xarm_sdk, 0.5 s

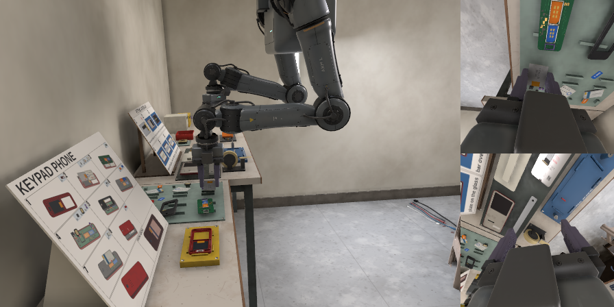R 284 -242 975, 0 0 -100, -71 -71 0, 94. L 311 163 852, 1 -9 -100, 100 -3 2, 37. Base. Camera 265 1272 1213, -2 -97 -24, -100 3 -5
right.set_servo_cartesian([284.3, -241.9, 975.5, 179.9, -0.1, -45.1])
right.set_gripper_position(850)
left.set_servo_cartesian([311.0, 163.1, 852.1, 179.0, 5.0, 88.0])
left.set_gripper_position(337)
base.move(0.0, 0.0, 0.0)

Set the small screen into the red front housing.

right.set_servo_cartesian([284.4, -241.8, 975.5, 179.9, -0.1, -45.1])
left.set_servo_cartesian([315.1, 255.9, 864.4, 179.7, 2.1, 89.0])
left.set_gripper_position(320)
